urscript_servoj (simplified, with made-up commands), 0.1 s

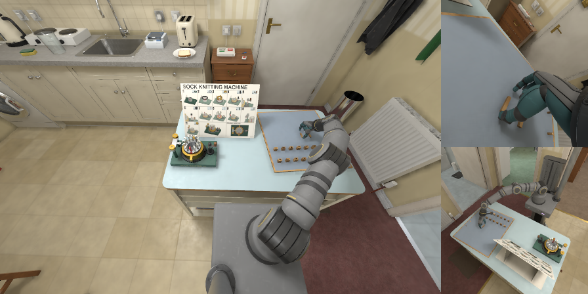R joints 43 73 15 41 16 41 -55, 610 -319 30, 0 -1 -100, 100 6 0, 33, tips 13 8 105, 13 71 105, 5 36 62. Torso joints 536. Base. Camera 13 159 699, 58 1 -81, 2 -100 0
servoj([0.7456, 1.2665, 0.2610, 0.7118, 0.2874, 0.7148, -0.9631])
rq_move(150)
set_thumb([0.013, 0.008, 0.105])
set_index([0.013, 0.071, 0.105])
set_middle([0.005, 0.036, 0.062])
set_torso([0.536])
set_base([0.000, 0.000, 0.0000])

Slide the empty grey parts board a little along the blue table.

servoj([0.7713, 1.0177, 0.2482, 0.9966, 0.3001, 0.6467, -0.8894])
rq_move(152)
set_base([0.000, 0.000, 0.0001])
